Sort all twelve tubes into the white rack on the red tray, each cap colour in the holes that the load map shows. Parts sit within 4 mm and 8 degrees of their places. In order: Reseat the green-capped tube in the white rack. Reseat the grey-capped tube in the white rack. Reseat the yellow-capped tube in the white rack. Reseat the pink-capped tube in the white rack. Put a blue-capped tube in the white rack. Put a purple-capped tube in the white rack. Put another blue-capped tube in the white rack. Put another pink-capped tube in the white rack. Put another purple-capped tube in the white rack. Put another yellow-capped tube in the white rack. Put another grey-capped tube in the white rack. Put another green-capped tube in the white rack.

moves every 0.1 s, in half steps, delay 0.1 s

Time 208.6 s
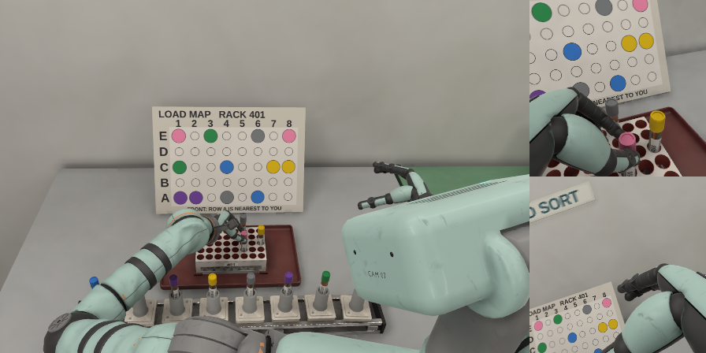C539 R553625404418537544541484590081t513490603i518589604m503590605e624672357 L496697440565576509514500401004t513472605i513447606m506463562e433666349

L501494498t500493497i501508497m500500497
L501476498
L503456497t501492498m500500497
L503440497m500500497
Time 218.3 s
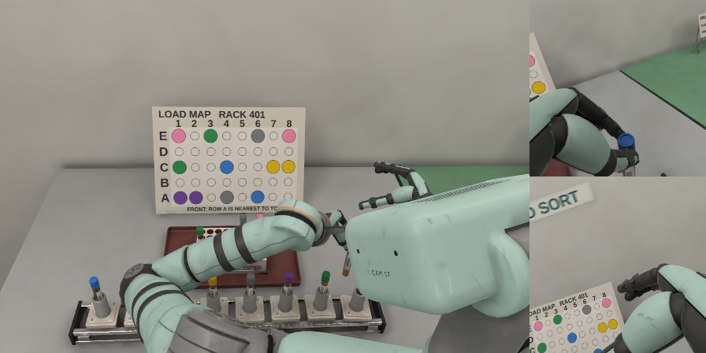C539 R554625404418537544541484590081t513490603i518589604m503590605e624672357 L549664407563578493489500401004t512471605i513448605m505462554e455665374

L410496546500504500500
L410498546500504500500e441482455
L411498549500504500500e450486459
L411498549500504500500e459482465
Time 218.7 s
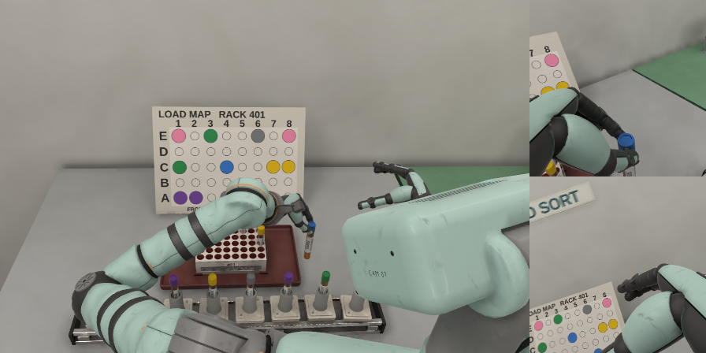C539 R553625404418537544541484590081t513490603i518589604m503590605e624672357 L529664418562578491485500401004t512471605i513448605m505462553e440659365

L413498545500504500500e467482470
L418498543502504501500
L427504538
L438512532502502501500
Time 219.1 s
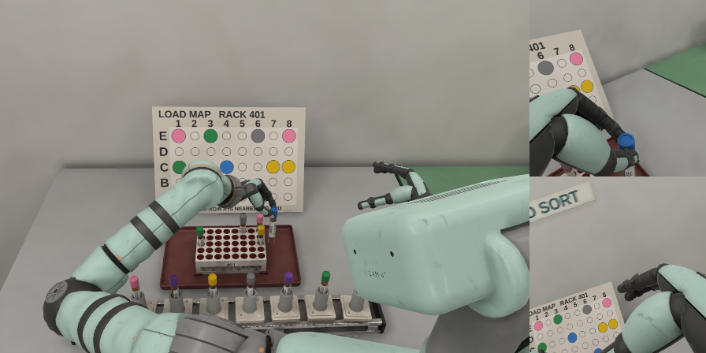C539 R553625404418537544541484590081t513490603i518589604m503590605e624672357 L510664428562577489482500402004t512471605i513448605m505462553e432656358

L449526526
L460536522
L472548514499502502500
L481558509
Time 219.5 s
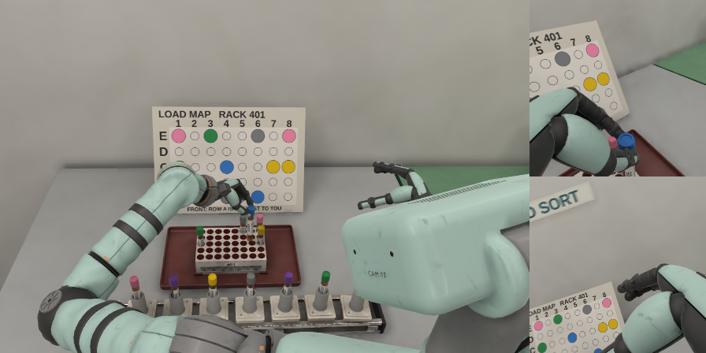C539 R553625404418537544541484590081t513490603i518589604m503590605e624672357 L499672434562577488481500402004t512471605i513448605m505462553e431657355

L489556504e516538489
L496544500
L501528498
hold
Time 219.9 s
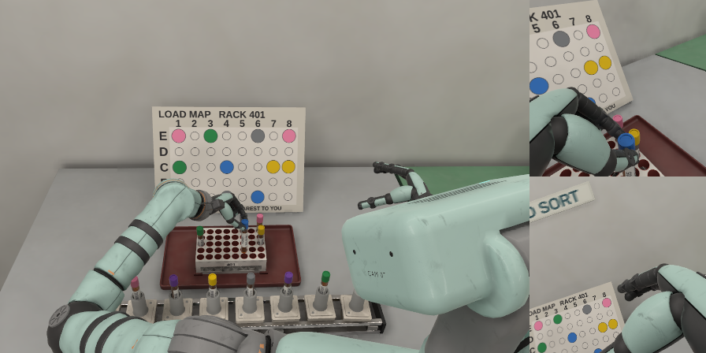C539 R553625404418537544541484590081t513490603i518589604m503590605e624672357 L496683436562577487480500402004t512471605i513448605m505462553e433664353

L502498496
L502496496
hold
L502498496
L502502494503500499500
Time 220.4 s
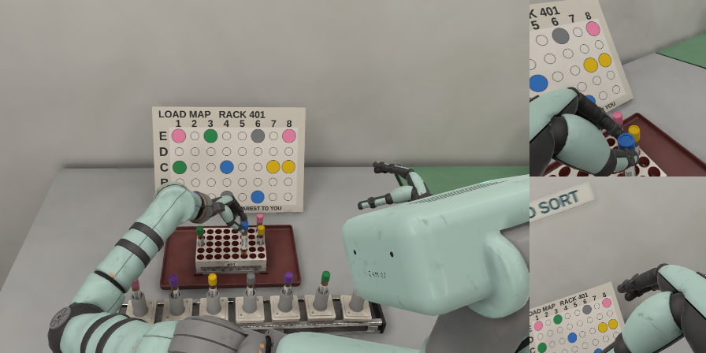C539 R553625404418537544541484590081t513490603i518589604m503590605e624672357 L496684435562578487480500402004t512471605i513448605m505462553e434665352

L502506494
L502512496
L502512496
hold
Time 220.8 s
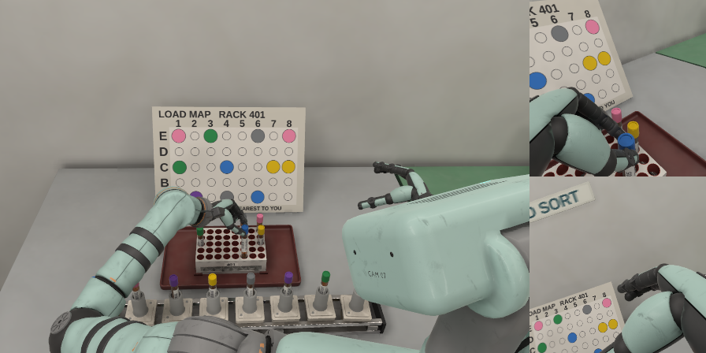C539 R553625404418537544541484590081t513490603i518589604m503590605e624672357 L496687435562577488480501402004t512471605i513448605m505462553e434666351

hold
hold
L503510499
L503524499
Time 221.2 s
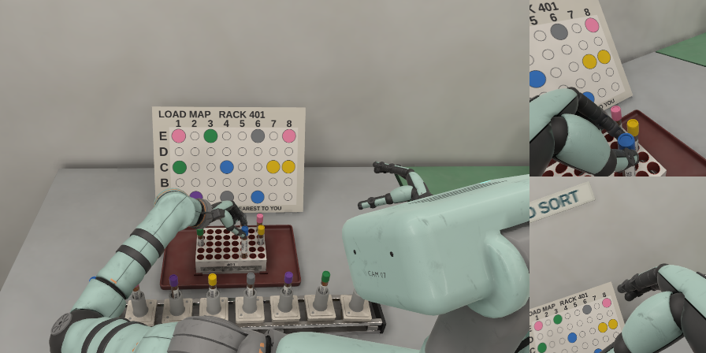C539 R553625404418537544541484590081t513490603i518589604m503590605e624672357 L496687435562577488480501402004t512471605i513448605m505462553e434667351

L502528496
L502528496
L502524496
L502516496
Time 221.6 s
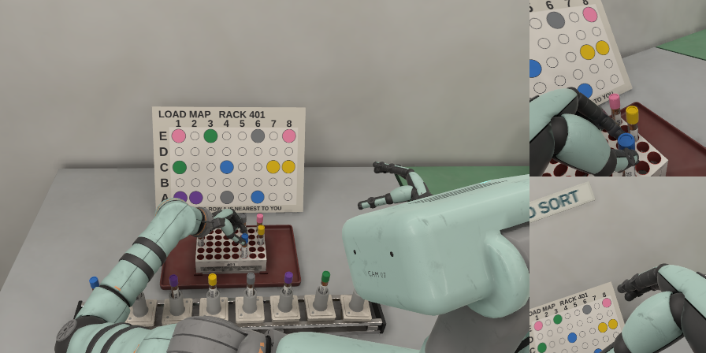C539 R553625404418537544541484590081t513490603i518589604m503590605e624672357 L496694435562577488480501402004t512471605i513448605m505462553e436670350

L501508498
hold
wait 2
L503498497t501496499i501504499
L503500497t501500500i500501500
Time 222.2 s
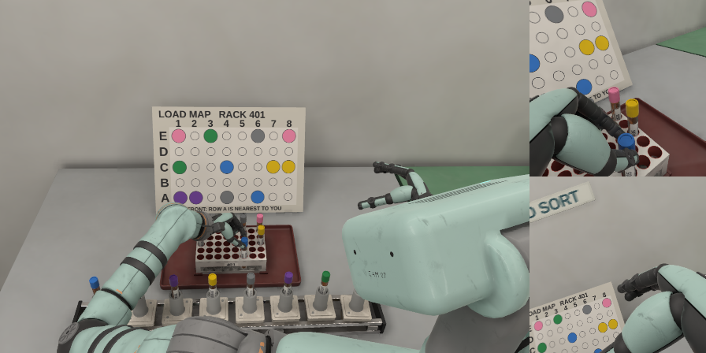C539 R553625404418537544541484590081t513490603i518589604m503590605e624672357 L496696435562577488480501402004t512471605i513448605m505462553e437671349

L501500498t500501500i500499500
Lt500502500i500498500
Li500498500
L502492496t500503500i500497500
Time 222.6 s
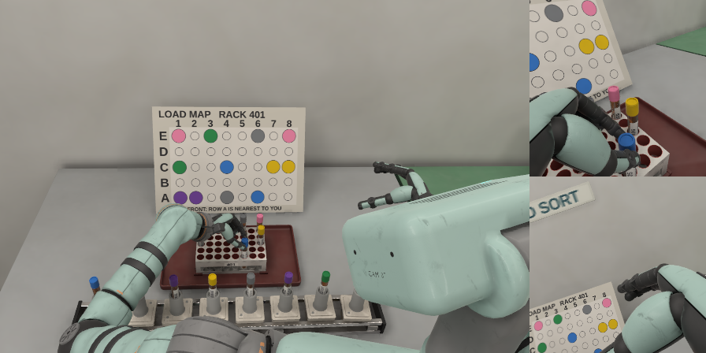C539 R553625404418537544541484590081t513490603i518589604m503590605e624672357 L496697435562577488480501402007t513473605i513446606m505462553e437671349

L502472496t500509500i500492500m500501503
L503450497t500511500i500491500m500500504
L506436492i500494500m500501506
L508430486m500501506
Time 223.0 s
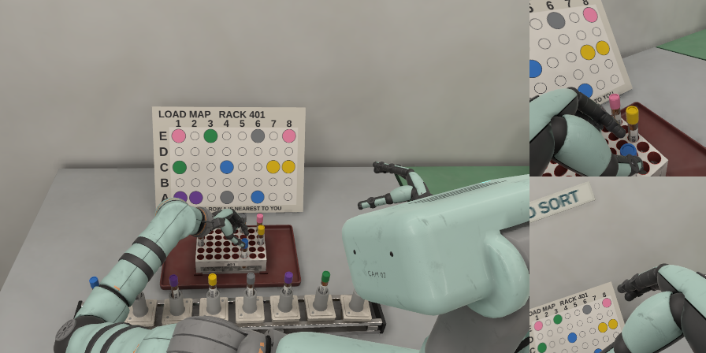C539 R553625404418537544541484590081t513490603i518589604m503590605e624672357 L497692435562577488480501402017t513480605i513439606m505463556e435669350

L516434479e486472507
L521444472m500500503e488478502
L526456461499502502500e486482496
L532466451
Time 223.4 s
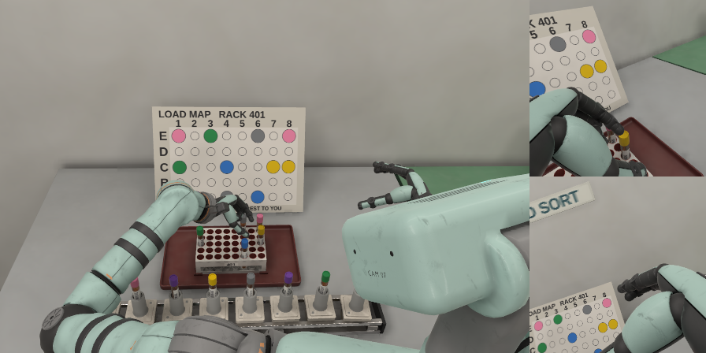C539 R553625404418537544541484590081t513490603i518589604m503590605e624672357 L499679431562578489481501402022t513485605i513437606m505464562e431662351

L539478441
L547488431
L553496423
L555500417e501514483
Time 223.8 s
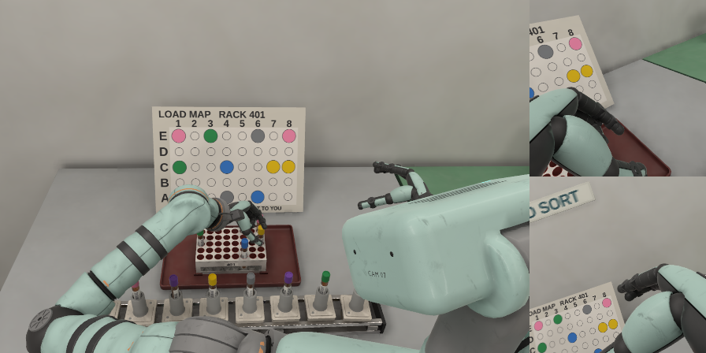C539 R553625404418537544541484590081t513490603i518589604m503590605e624672357 L508674419561578488480501402022t513485605i513437606m505463562e428660347

L550506424e507522483
L543514436e511524485
L530520456e512524488
L517522477499502502500e508520491
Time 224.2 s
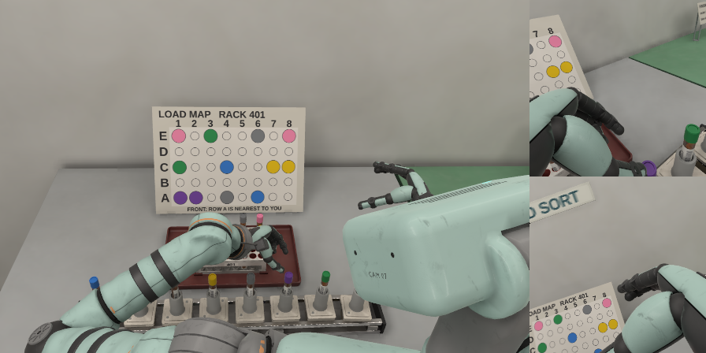C539 R553625404418537544541484590081t513490603i518589604m503590605e624672357 L518676403561578488480501402022t513485605i513437606m505463562e429664343

L507514490
hold
hold
hold
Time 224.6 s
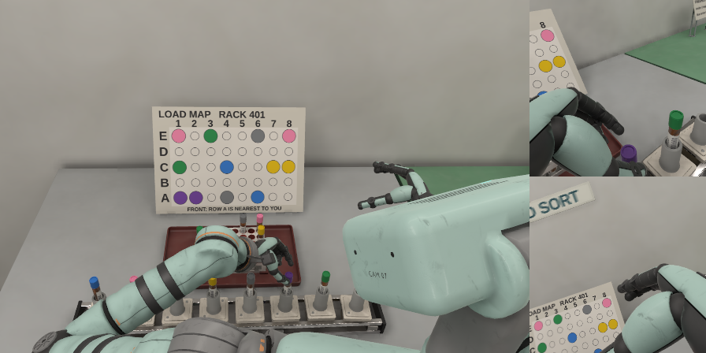C539 R553625404418537544541484590081t513490603i518589604m503590605e624672357 L520680400561579487479500402022t513485605i513437606m505463562e430667342

L503512499t500494500i500506500
L503526499
L503518499t500494500i500506500
L501504498t500494500i500506500
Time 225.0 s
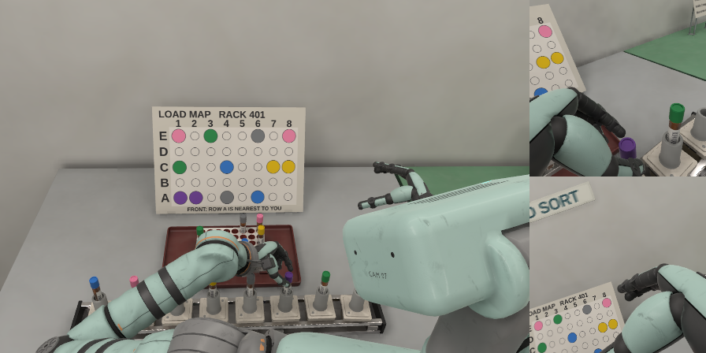C539 R553625404418537544541484590081t513490603i518589604m503590605e624672357 L520683400561579487479500402015t513480605i513441606m505463562e431669340

Lt500495500i500506500
Lt500495500i500506500
Lt500494500i500507500
Lt500494500i501507500
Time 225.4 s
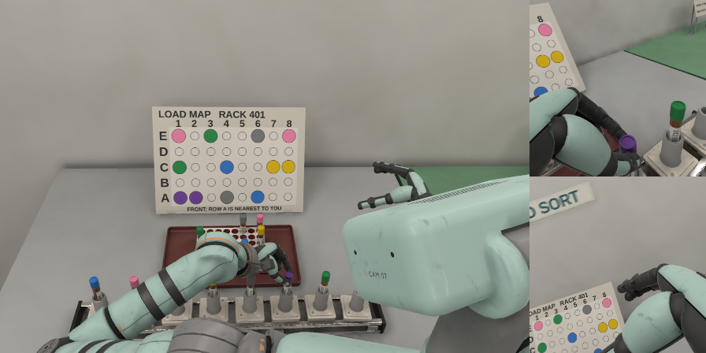C539 R553625404418537544541484590081t513490603i518589604m503590605e624672357 L520684400561579487479500402007t513475605i513448606m505463562e431669340

Lt500496499i500504499
Lt500493497i501508497m500500498
Lt500492497i501508496m500500497
Lt501489497i502511497
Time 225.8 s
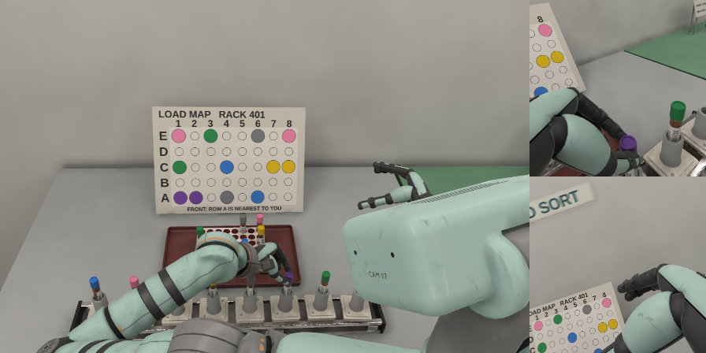C539 R553625404418537544541484590081t513490603i518589604m503590605e624672357 L520684400561579487479500402005t512474605i513450606m505463561e431669340

L503494499i502510497m500500497
L503476499
L502456496
L502440496m500500497
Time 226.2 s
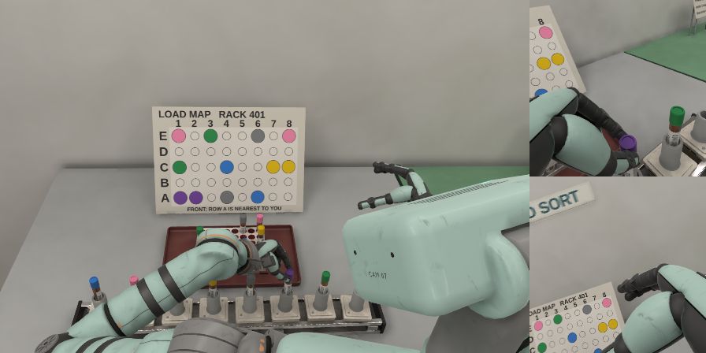C539 R553625404418537544541484590081t513490603i518589604m503590605e624672357 L520680400561579487479500402004t512473605i514450606m505463558e431668341

L501434498
L491440505e487464520
L481452514m500500498
L461466529
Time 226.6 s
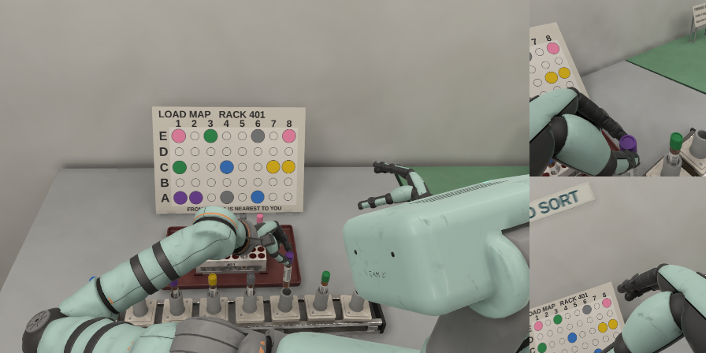C539 R553625404418537544541484590081t513490603i518589604m503590605e624672357 L519668401560579487479500402004t512473605i514450606m505463556e428659347

L442478544
L429486554e486486483
L423494556e493498486
L423496558500500500500t503490498i501510497m500499499
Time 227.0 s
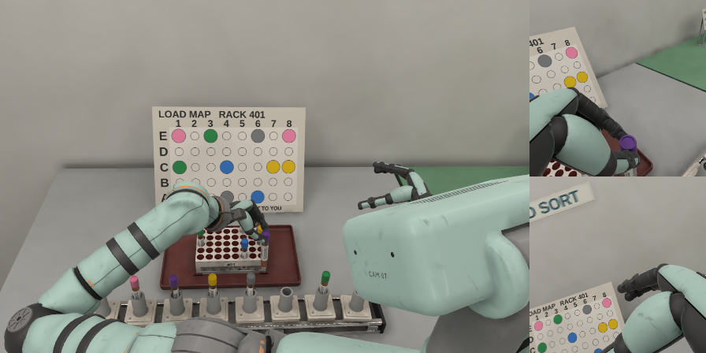C539 R553625404418537544541484590081t513490603i518589604m503590605e624672357 L505664412561578487479500402004t512473605i514450606m505463554e424654345

L423498558
L429500554
L435502548502502501500
L442510543
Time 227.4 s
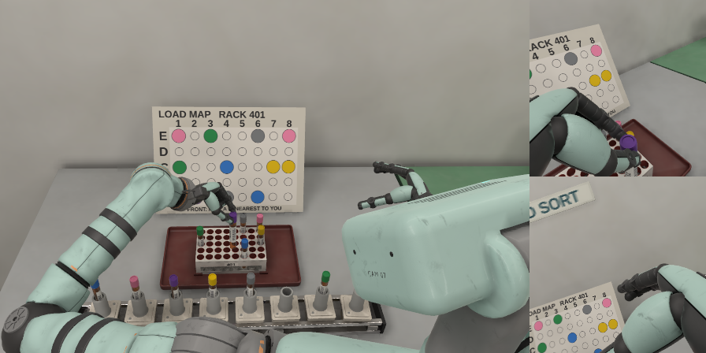C539 R553625404418537544541484590081t513490603i518589604m503590605e624672357 L488664424561578486478500402005t513473605i513450606m505462553e423652345

L452520536
L462532527e515524511
L472542520
L481552514
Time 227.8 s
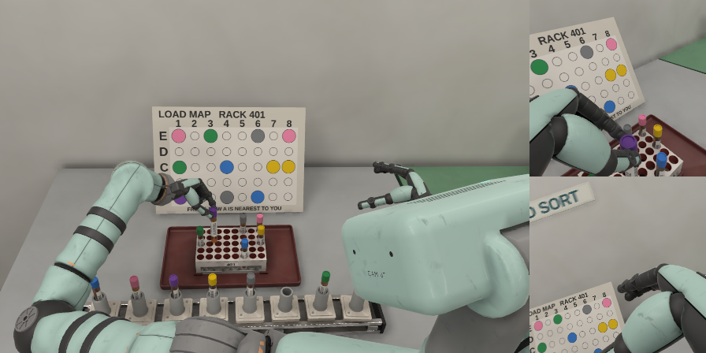C539 R553625404418537544541484590081t513490603i518589604m503590605e624672357 L478671432561578486477500403005t513473605i513450606m505462553e426655347

L488556508
L495548502499500502500
L501534498
L502516496
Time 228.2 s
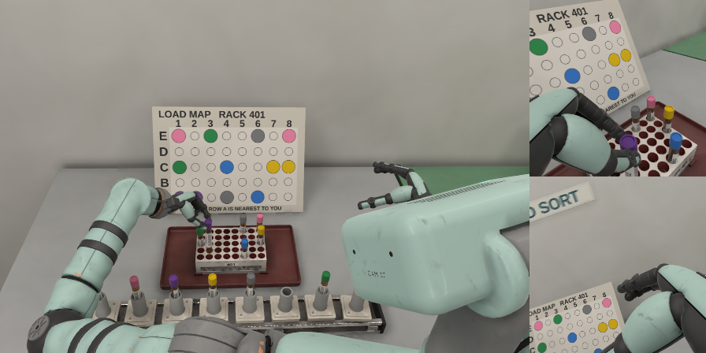C539 R553625404418537544541484590081t513490603i518589604m503590605e624672357 L475682434561578486477500403005t513473605i513450606m505462553e429661347

hold
hold
hold
L503500499502500501500
L503504497
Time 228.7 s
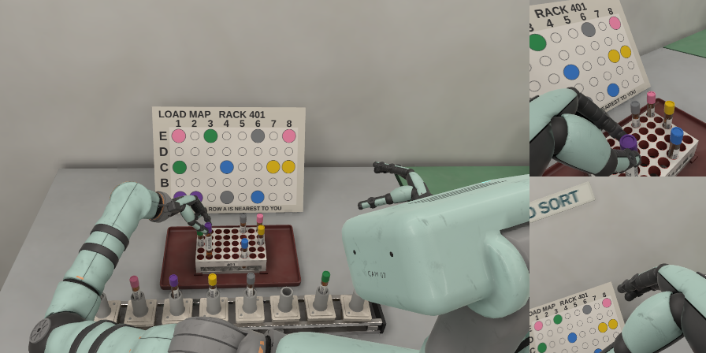C539 R553625404418537544541484590081t513490603i518589604m503590605e624672357 L475684434560578486477500403005t513473605i513450606m505462553e429662347

L502510496
L502514496
L501508498
hold
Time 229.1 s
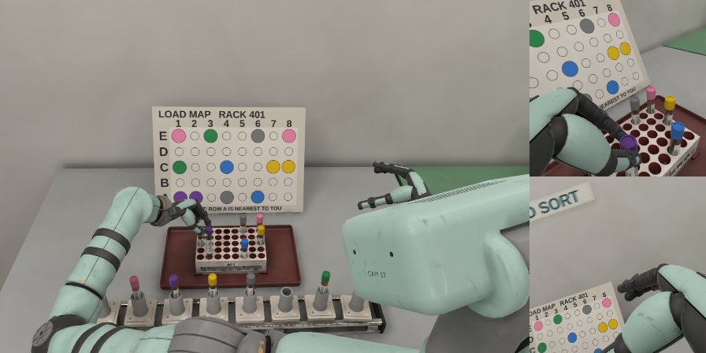C539 R553625404418537544541484590081t513490603i518589604m503590605e624672357 L475687434560579486477500403005t513473605i513450606m505462553e430664346

hold
hold
L502510496
L502524496
L502528496
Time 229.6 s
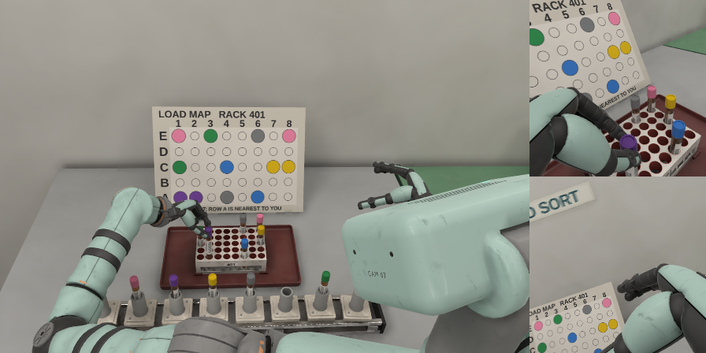C539 R553625404418537544541484590081t513490603i518589604m503590605e624672357 L475688434560579486477500403005t513473605i513450606m505462553e431665346

L501526498
L503522499
L503516497
L502508496
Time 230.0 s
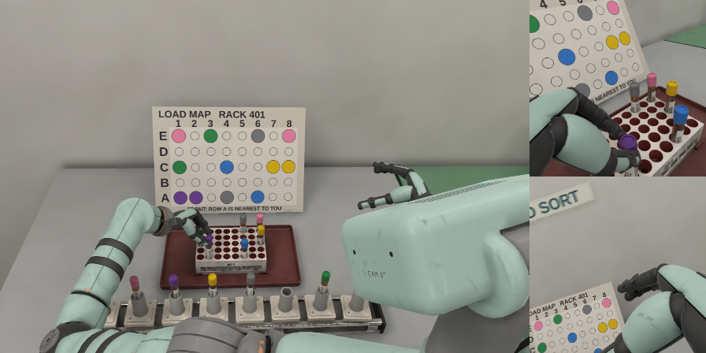C539 R553625404418537544541484590081t513490603i518589604m503590605e624672357 L475695434560578486477500403005t513473605i513450606m505462553e432668346

hold
hold
hold
L503498499t500495499i500505499
L503500499t499500500i500501500
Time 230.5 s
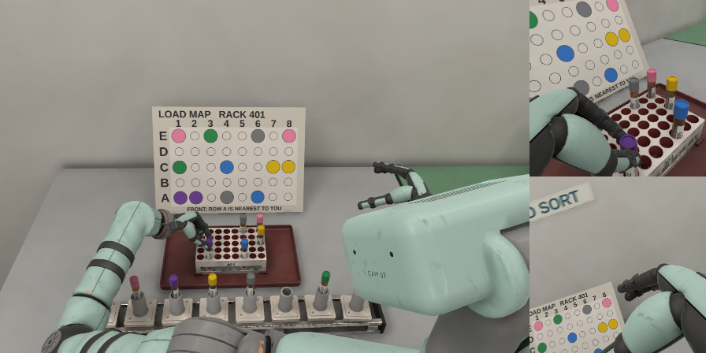C539 R553625404418537544541484590081t513490603i518589604m503590605e624672357 L475696434560579486477500403005t513473605i513450606m505462553e433669345

L501500498t500501500i500499500
Lt500502500i500499500
L502498496t501502500i500498500
L502494496t501503500i500497500
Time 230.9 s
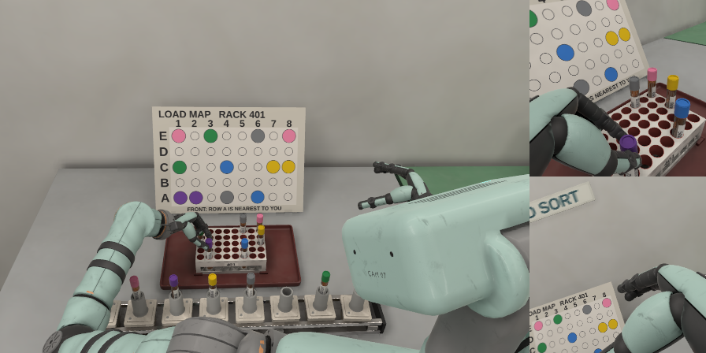C539 R553625404418537544541484590081t513490603i518589604m503590605e624672357 L475697434560579486477500403007t513475605i513448606m505462553e433669345

L501472498t500507499i500492499m500501503
L501448498t500510499i500489499m500500504
L496434494t499508499m500501506e485474504
L492430488m500500505
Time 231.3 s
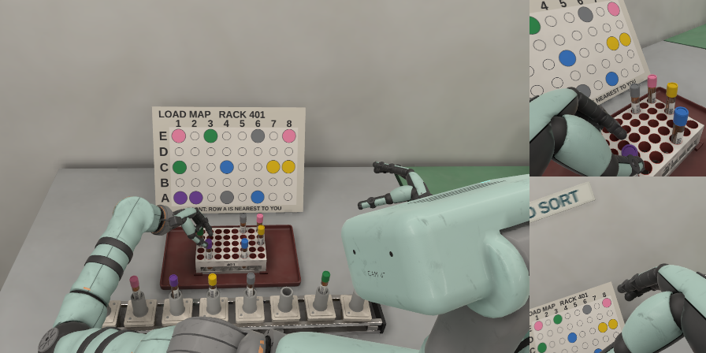C539 R553625404418537544541484590081t513490603i518589604m503590605e624672357 L475692434560579486478500403016t513481605i513441606m505463556e431666346

L482434481t500501500m500501504
L472442475500498500500m500500503
L463456469
L458468462m500500501
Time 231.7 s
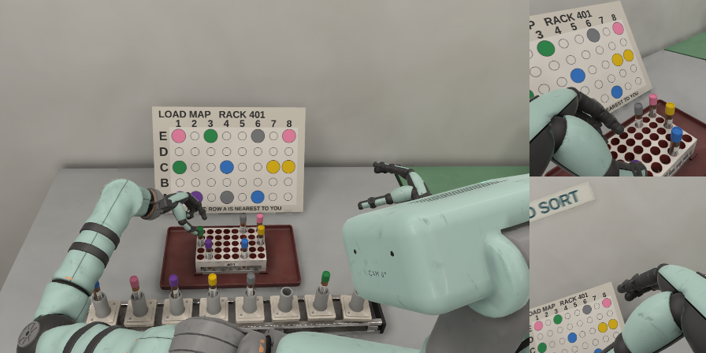C539 R553625404418537544541484590081t513490603i518589604m503590605e624672357 L471678431560579487478501402023t513485605i513436606m505463561e426659343

L447480455499500497500
L437490449499498497500i500501500
L430496441
L425496437500498500500
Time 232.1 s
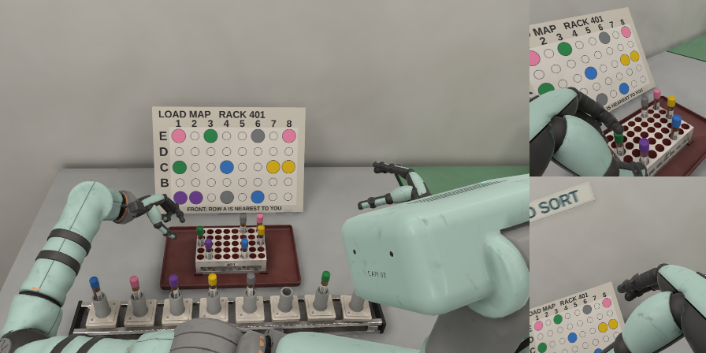C539 R553625404418537544541484590081t513490603i518589604m503590605e624672357 L459674422561578488480501402023t513485605i513436606m505463562e421655333

L421498435498498499500e492500442
L421500435498498499500
L421500435
L423502436498498499500
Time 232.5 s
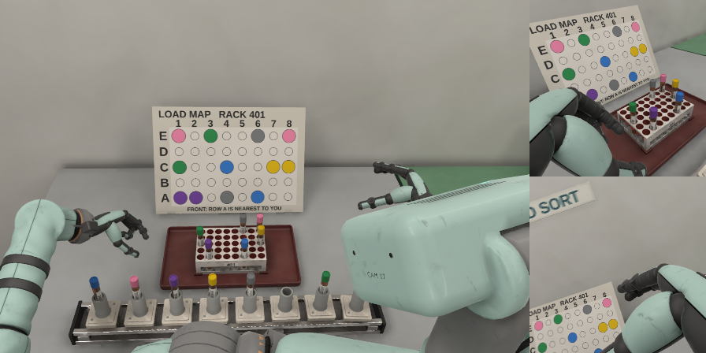C539 R553625404418537544541484590081t513490603i518589604m503590605e624672357 L441674408562578489482501402022t513485605i513437606m505463562e419655319

L430508441
L439514450
L460520467
L481524483
